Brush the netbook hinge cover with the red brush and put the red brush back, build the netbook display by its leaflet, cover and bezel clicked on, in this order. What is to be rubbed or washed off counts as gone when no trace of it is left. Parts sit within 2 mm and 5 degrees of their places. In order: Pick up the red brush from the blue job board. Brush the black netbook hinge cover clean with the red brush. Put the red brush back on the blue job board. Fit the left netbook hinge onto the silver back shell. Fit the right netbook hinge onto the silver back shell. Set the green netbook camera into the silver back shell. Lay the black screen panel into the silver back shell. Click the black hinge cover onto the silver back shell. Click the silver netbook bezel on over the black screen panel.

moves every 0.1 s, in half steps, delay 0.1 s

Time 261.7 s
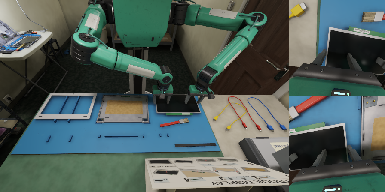C546 R531654379507600500400507498071e441565373 L581655379494600499400494497071e644555435

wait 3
R503484503 L489484502
R500474502 L485474501
R485470501 L473470500
R467476501 L457476500
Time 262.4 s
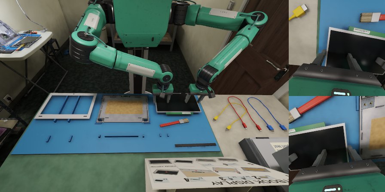C546 R529651379506600500400506498071e439563373 L579652379494600499400494497071e644554435

R447484498 L435484498
R431492497 L419492494
R415496493 L405496493e452502434
R405496493 L395496495e443500427
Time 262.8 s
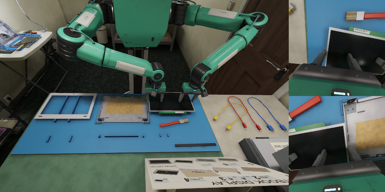C546 R515650377507600499400507498071e425561373 L565650378494600499400494497071e637554425

R399496493 L388496495e437502426
R398496495 L389496493
R398496495 L389496493
R398496495 L389498493
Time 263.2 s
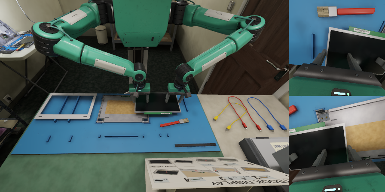C546 R493650376507600499400507498071e404558377 L543650376494600499400494497071e623555410

R399496493500502498500 L389498493
R399496493e406486542 L389496493e413510441
R399496493500500498500e409486547 L389496493e412506447
R401496494e412492552 L391496494500502502500
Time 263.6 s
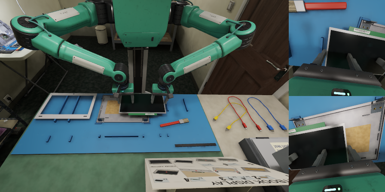C546 R471650374508600499400508499071e384556386 L520650374494600499400494497071e605557398

R407496495e420498554 L397496493
R417498495e431494550 L407496495
R437502496 L427502496
R457506498 L447508498
